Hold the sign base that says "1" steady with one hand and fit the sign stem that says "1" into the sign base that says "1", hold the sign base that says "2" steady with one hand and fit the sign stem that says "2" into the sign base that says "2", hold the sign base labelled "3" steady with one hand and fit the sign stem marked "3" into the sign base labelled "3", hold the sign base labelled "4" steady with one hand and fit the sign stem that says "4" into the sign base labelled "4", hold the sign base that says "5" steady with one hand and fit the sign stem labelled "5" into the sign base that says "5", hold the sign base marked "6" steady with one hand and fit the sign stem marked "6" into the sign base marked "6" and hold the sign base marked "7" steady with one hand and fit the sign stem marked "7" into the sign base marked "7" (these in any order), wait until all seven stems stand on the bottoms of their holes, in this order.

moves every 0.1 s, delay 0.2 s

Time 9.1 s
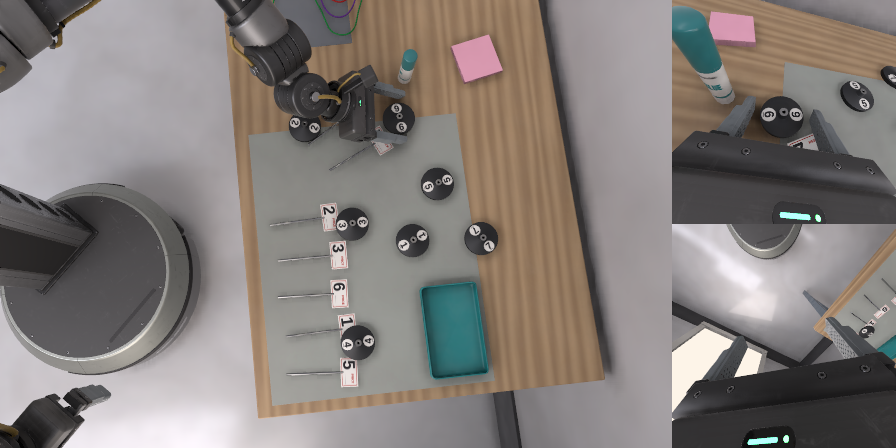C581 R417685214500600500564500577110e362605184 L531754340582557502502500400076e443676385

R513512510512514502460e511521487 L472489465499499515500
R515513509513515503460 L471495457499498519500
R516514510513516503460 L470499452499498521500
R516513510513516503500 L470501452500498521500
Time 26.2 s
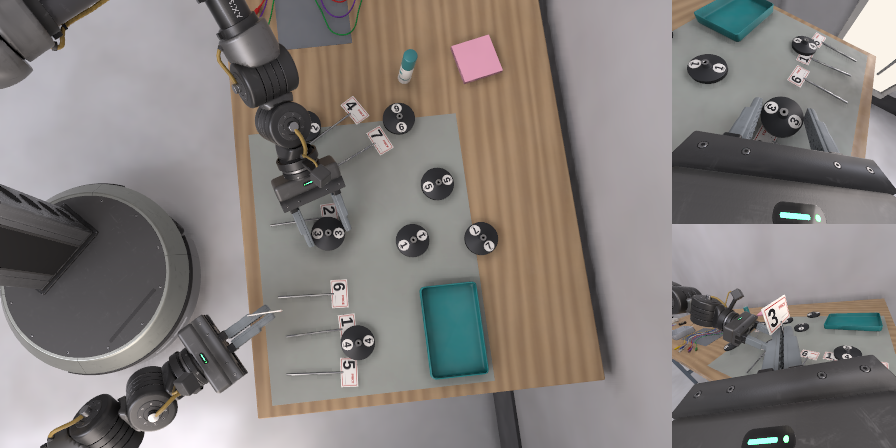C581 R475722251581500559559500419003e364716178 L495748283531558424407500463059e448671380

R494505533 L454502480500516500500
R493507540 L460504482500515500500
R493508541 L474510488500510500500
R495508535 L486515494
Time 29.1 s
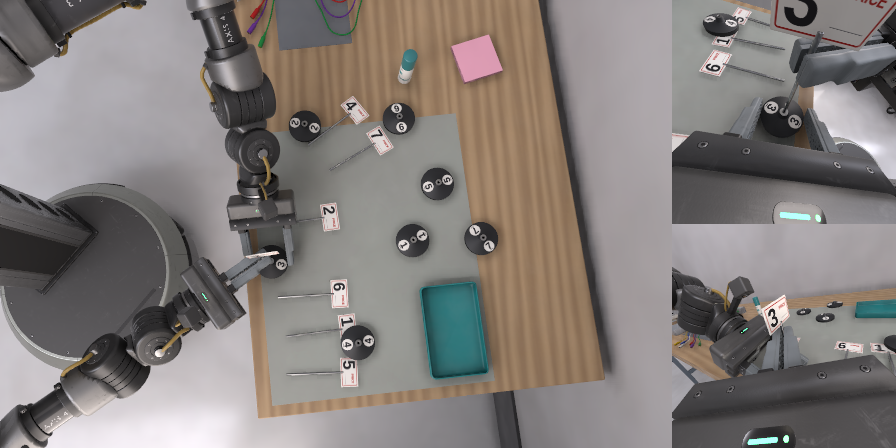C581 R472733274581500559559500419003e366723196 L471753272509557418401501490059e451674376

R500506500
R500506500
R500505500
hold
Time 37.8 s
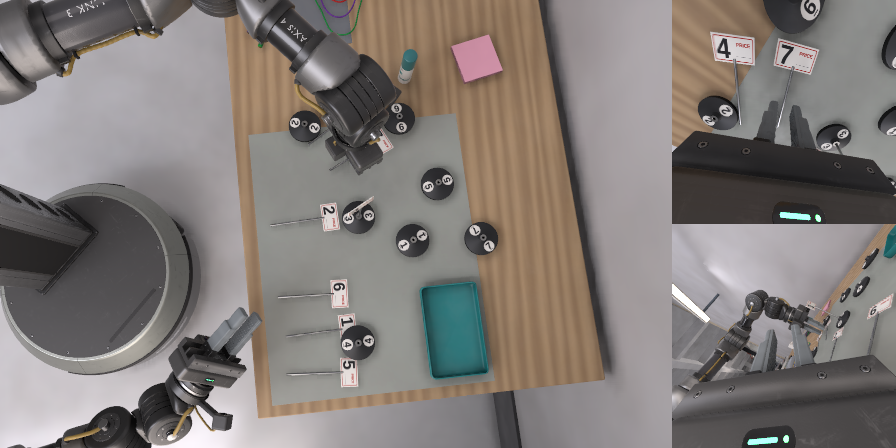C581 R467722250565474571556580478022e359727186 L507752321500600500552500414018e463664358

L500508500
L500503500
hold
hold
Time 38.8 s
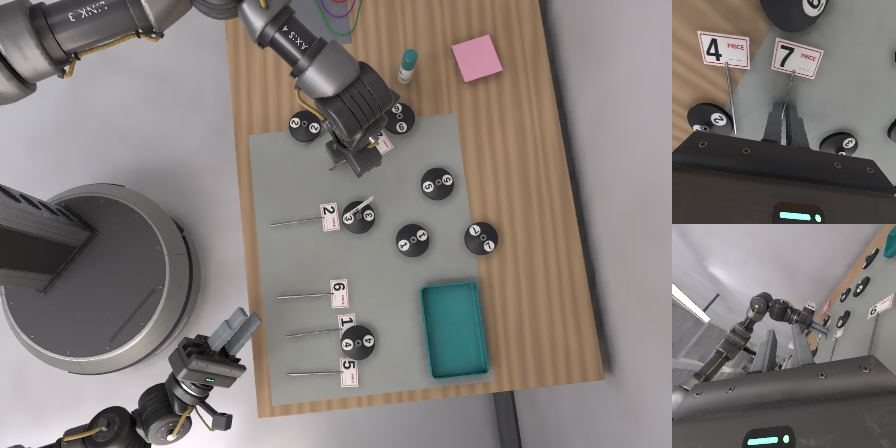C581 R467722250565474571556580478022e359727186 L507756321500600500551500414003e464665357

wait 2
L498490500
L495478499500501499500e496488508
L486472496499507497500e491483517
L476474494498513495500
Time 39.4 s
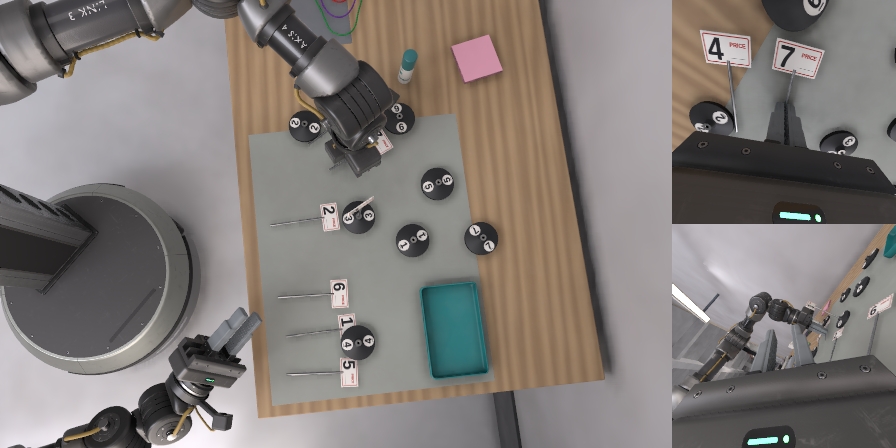C581 R467722250565474571556580478022e359727186 L507756321500600500551500414003e463665357

L468479493497517493500
L466480492496519493500
L465483491496519493500
L465483490496519493500
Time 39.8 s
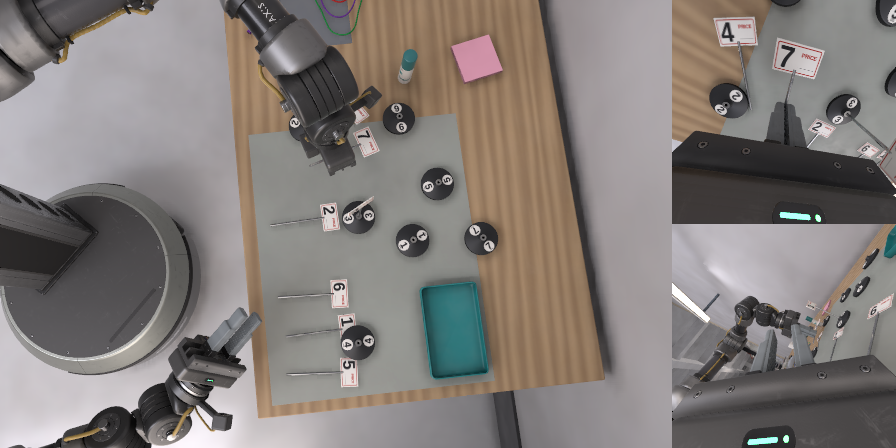C581 R467722250565473571556580478022e359727186 L497745319508600497535494407003e459660366

L465482489496519493500
L467482488497519493500
L470484486497519493500
L474485483497519493500
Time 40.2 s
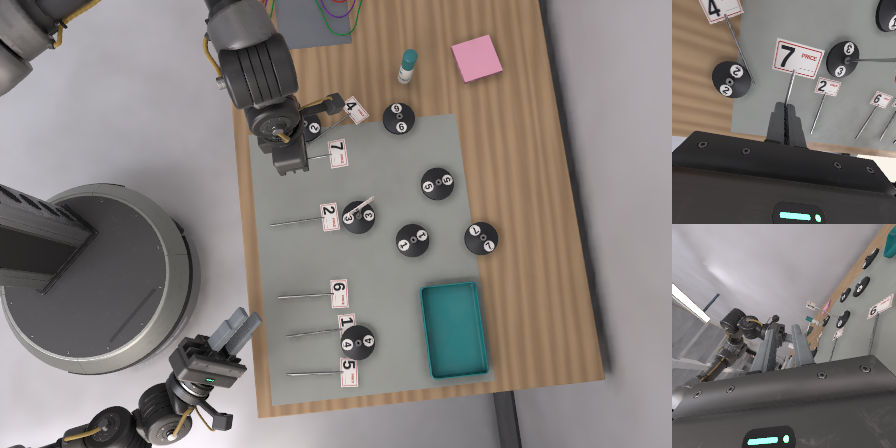C581 R467722250565474571556580478022e359727186 L484738315516598489509487401003e452661377

L477486480496519493500
L481487477496519493500
L484488474496519493500
L487488471497519493500
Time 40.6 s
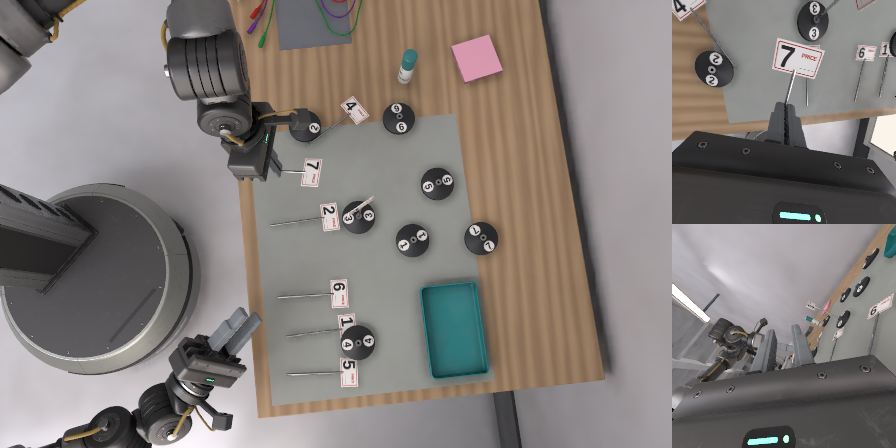C581 R467722250565474571556580478022e359727186 L475733309522596481486484402003e448661381

L491490468497519493500
L494491465496519493500
L498492463496518493500
L501492461496518493500
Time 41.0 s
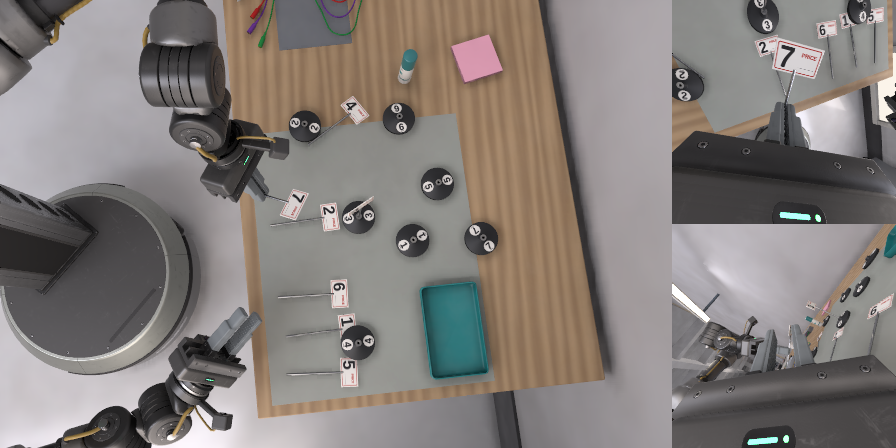C581 R467722250565474571556580478022e359727186 L470728297525592470457483412003e450660378

L503493459496519493500
L505494458496519492500
L505494458496518492500
R501499501500500500497 L505493460496517493500e512494478
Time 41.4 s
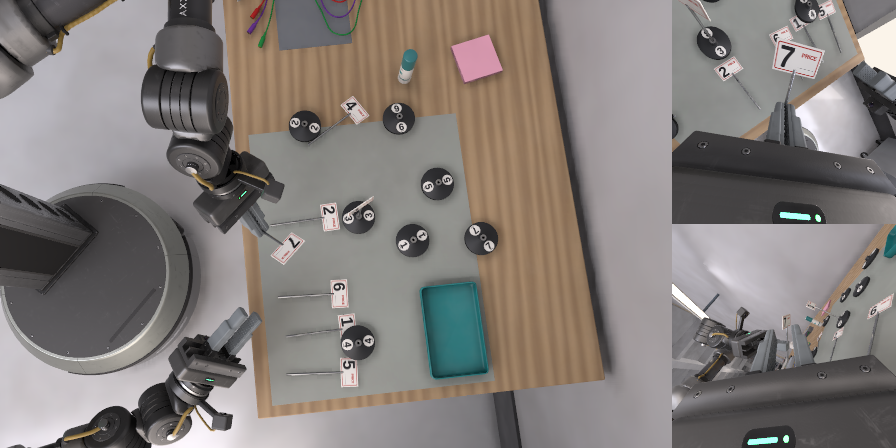C581 R467722250565474571556580478022e359727186 L470725281524588459434484426003e456659371

R506497506500500500497 L503495467497514494500e510496481
R512495512 L502496477498510496500e507499486
R517492519 L501498488499506498500e504501492
R520492522 Le501500498
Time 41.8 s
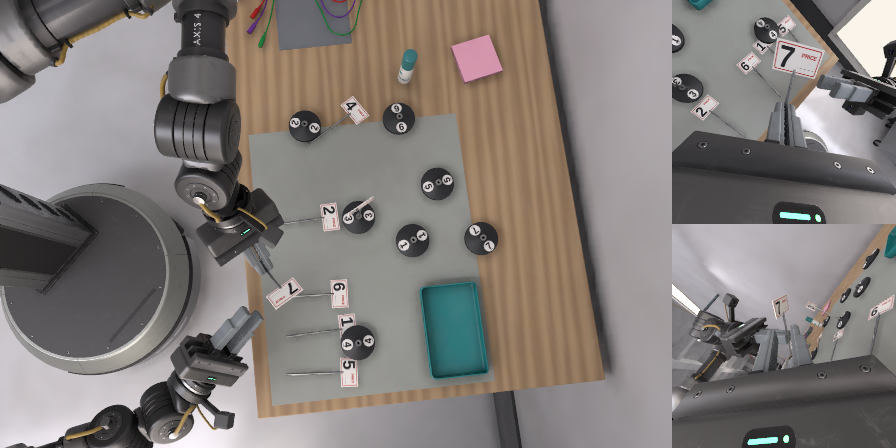C581 R469721252565473571556580478019e360726186 L472723267522584451419488443003e461657362

R518492520
R514495515
R508497508
hold
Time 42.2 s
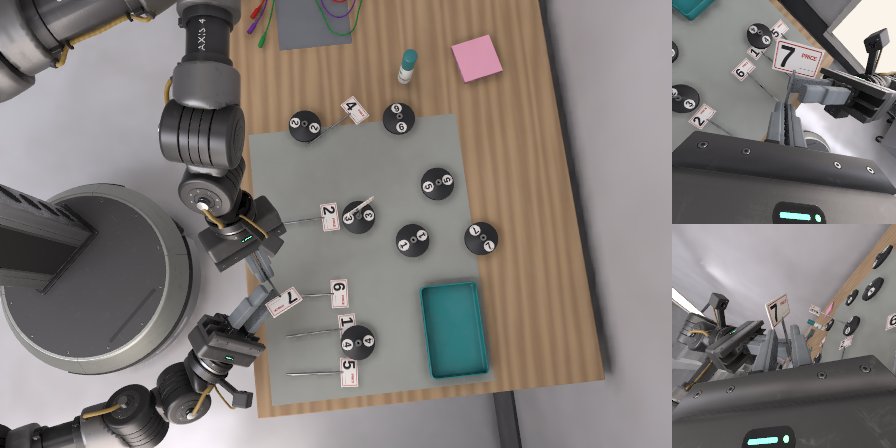C581 R476718259565473571556580478019e367721195 L473723265521583449417488446003e462657361

hold
R499499500500500501481
hold
R500500500500500500500
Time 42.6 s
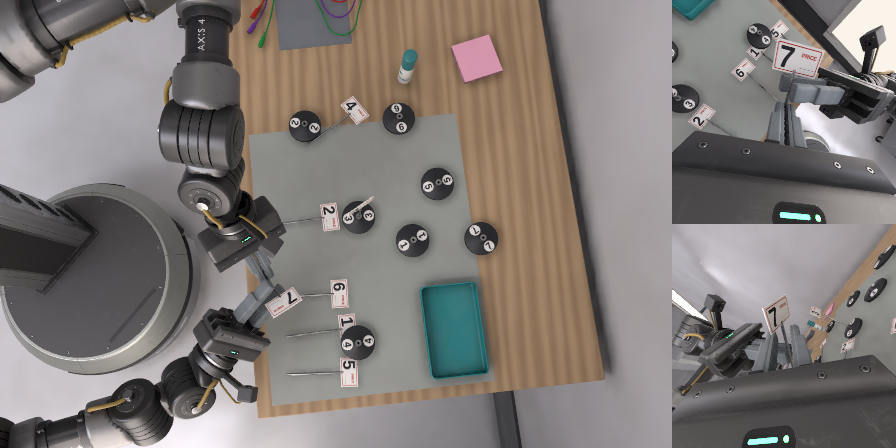C581 R477718261565474571556580478019e369720197 L472723265521584449417488446003e462657361

hold
hold
hold
hold
hold
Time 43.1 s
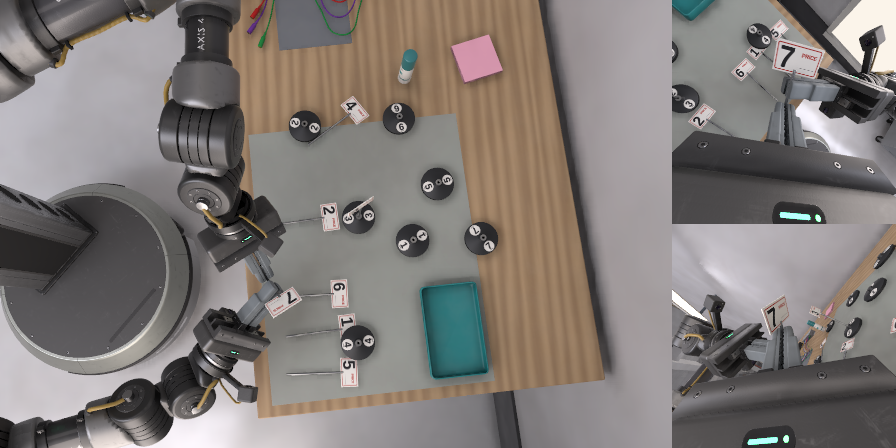C581 R477718261565474571556580478003e369720197 L472723265521583449417488446003e462657361

L500500499500500500519
hold
hold
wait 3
L498494504
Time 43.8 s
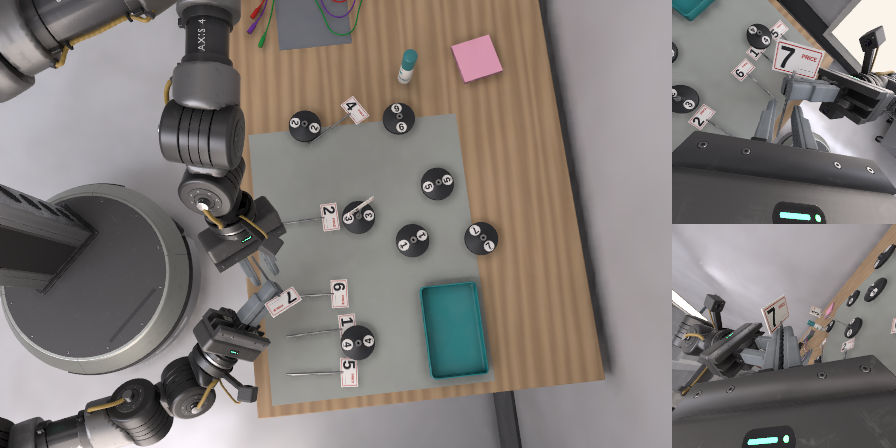C581 R477718261565474571556580478003e369720197 L473723265521583449417488446022e462657361

L495485510
L502475515499499499500
L516469519498498497500
R499500499498500499500 L534471518498496496540
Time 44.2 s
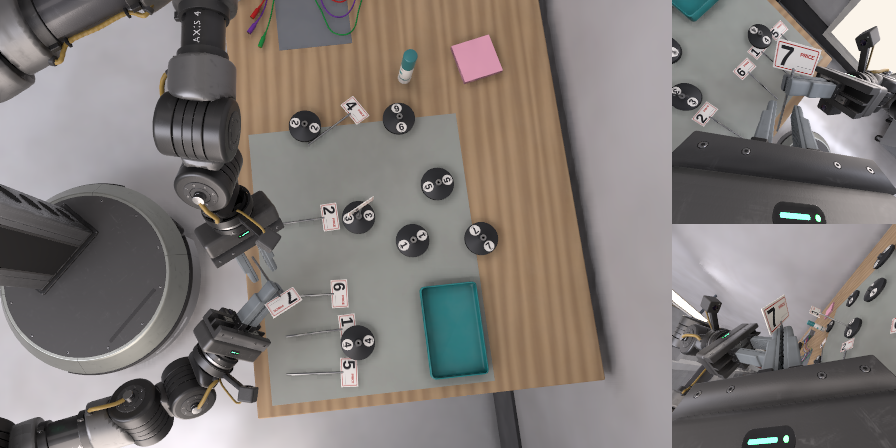C581 R477718261565474571556580478003e369720197 L472719267521583449417488446022e461657362

R500501497495500497500 L549478514498495496540
R500502495492501494500 L558485509497495495540
R500502493489501492500 L562488508496495494540
R500502492486501490500 L561492509496494494539
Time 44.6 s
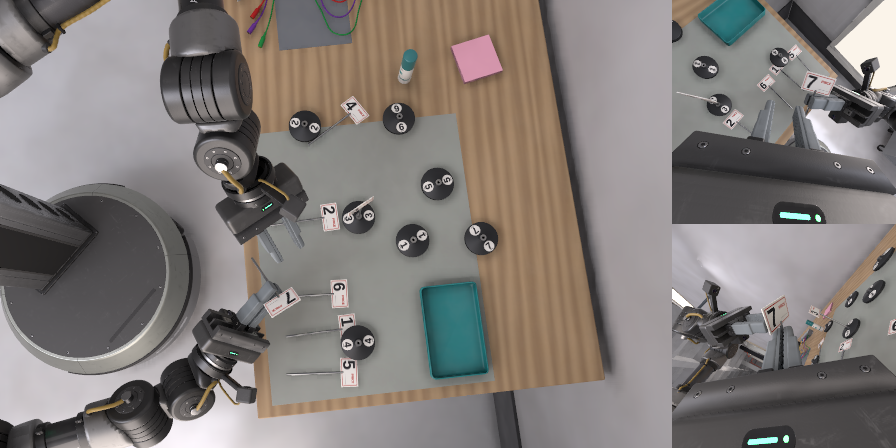C581 R477718260565475572558577475003e369719196 L486709273528581448419491442034e457656369

R499502493485501490500 L561497510496494493500
R499502492484502489500 L561505509497494493500e503502495
R499503492484502489500 L561514509497493493500
R500503491484501489500 L557521508496493493500
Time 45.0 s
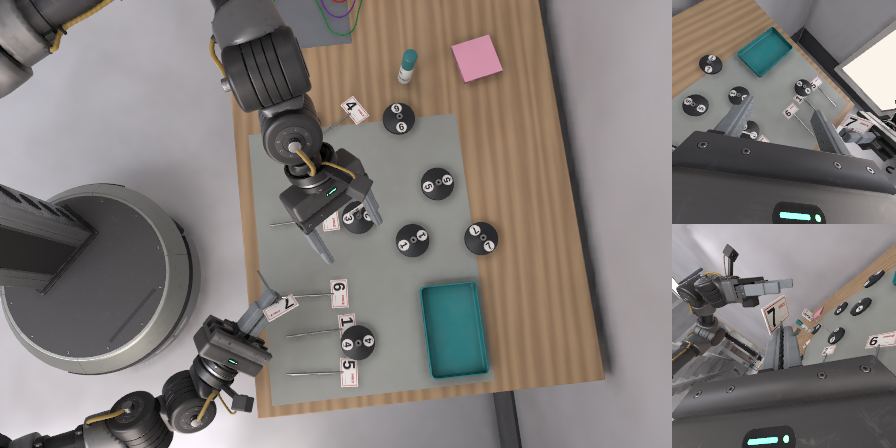C581 R477719258563480575567563461003e370716192 L510707277538575446423494437080e456657370

R499503491485501490500 L554529508496494493500
R499502492485501490500 L551534508496494493500
R499502492485501490500 L548537507496494494500
R500502491485501489500 L546539507496494494500
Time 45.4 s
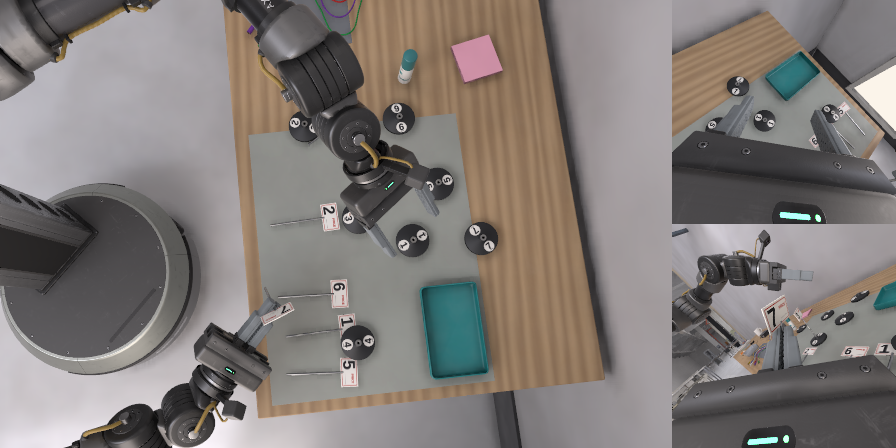C581 R477720254562487577574543448003e371712187 L532715281548569446428497431080e459660366

R500503491484501489500 L546540507497494493500
R500503492485501489500 L546540507497494493500
R500503492485501490500 L545539506496494494500
R499503493487501492500 L538536504497495495500
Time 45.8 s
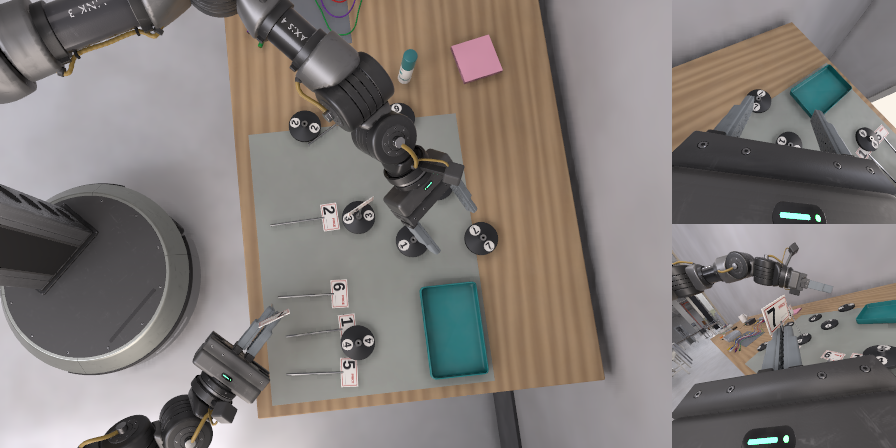C581 R477721251562494578577520440003e371708182 L550730284557563447433499426080e462667359

R499501494490501493500 L526530500498497496500
R499500497494501496500 L513521497
R499500498
L500503499
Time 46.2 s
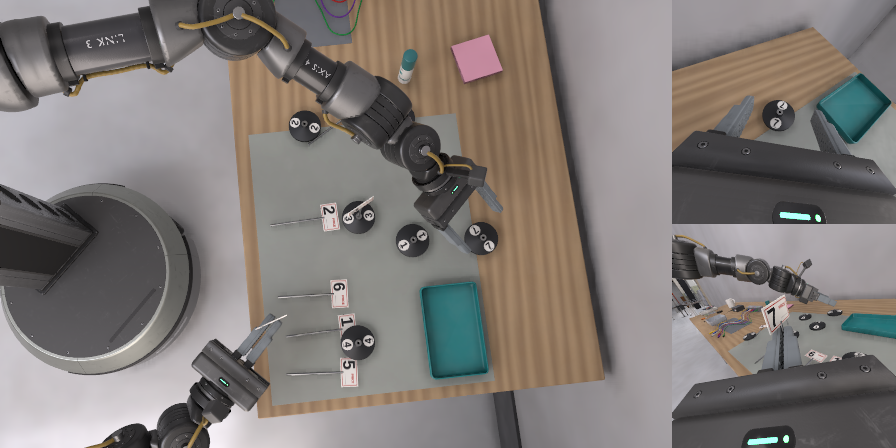C581 R477722249563500578578503437003e372705178 L563742285563558448437500423080e466677347

hold
hold
hold
hold
L500499499
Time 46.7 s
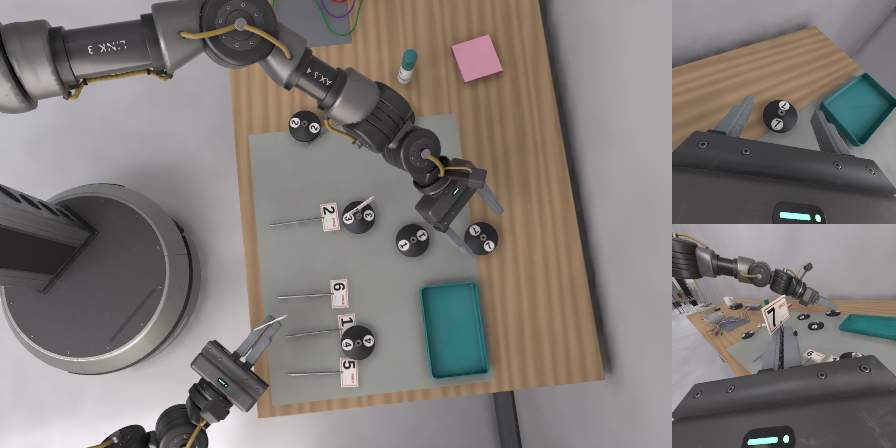C581 R477722248563501577577500437003e371704178 L564745285564557448437500422080e467679345

hold
L500499499
L500500499
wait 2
L503508497500500500496
L506516495
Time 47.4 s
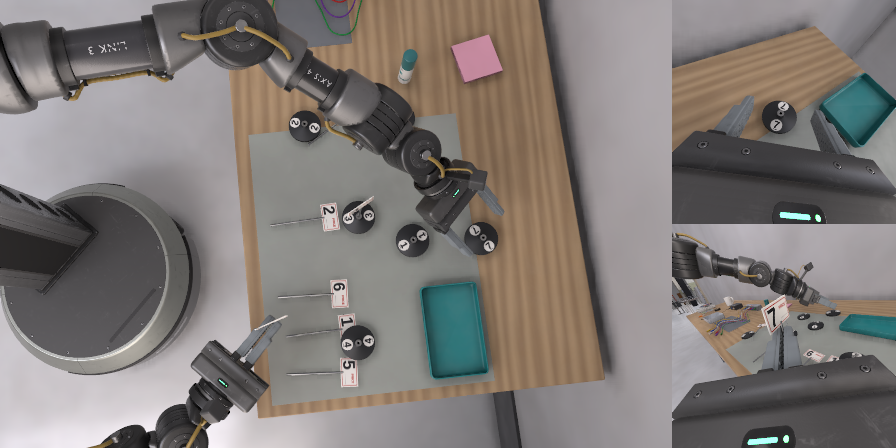C581 R477722248563501577577500437003e371704178 L564745284564557448437500422080e467679344

L507522493
L506519494
L503514497
L501507499
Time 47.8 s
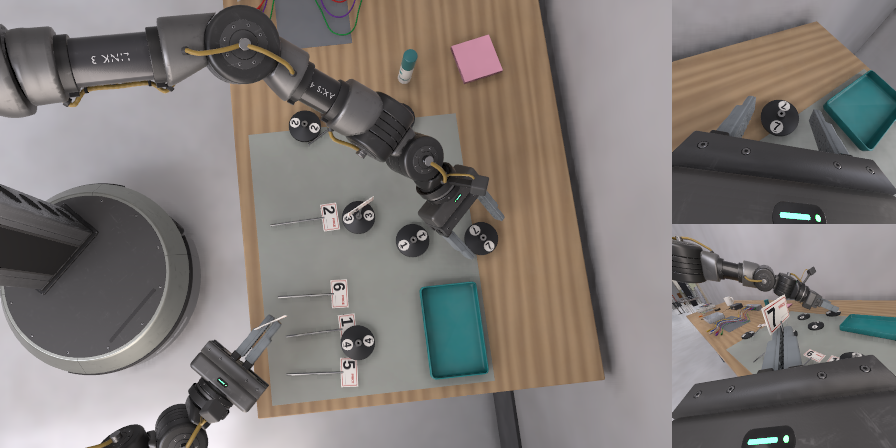C581 R477722248563501577577500437003e371704178 L566750283564557448437500422076e467683339

hold
hold
hold
L500500500500500500460
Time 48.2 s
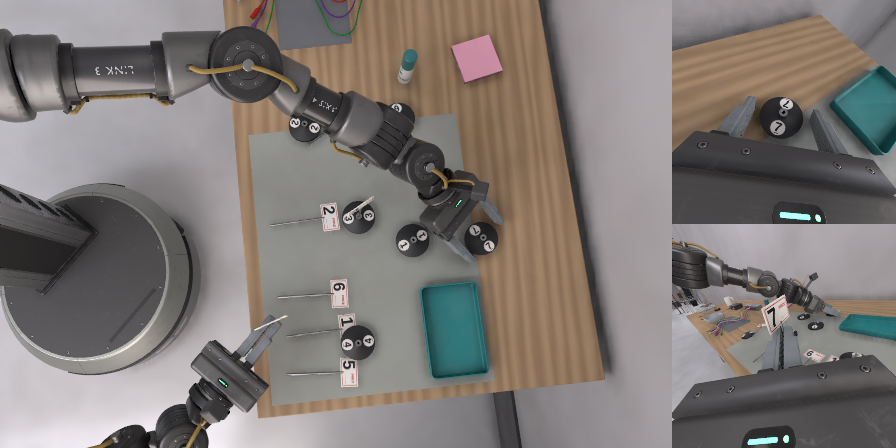C581 R477722248563501578578500437003e371704178 L567754282564557448437500422076e467687335

L500500500500500500460
L500500500500500500460
L500499500500500500460
L499499500500500500460
L499499500500500500490
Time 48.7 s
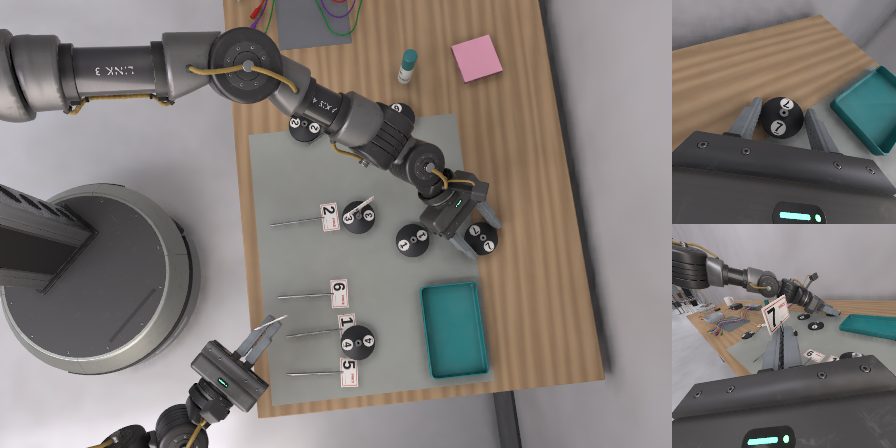C581 R477722248563500577577500437003e371704178 L567754282564557448437500422059e467687335

L500499500500500500490
L500499500500500500490
hold
hold
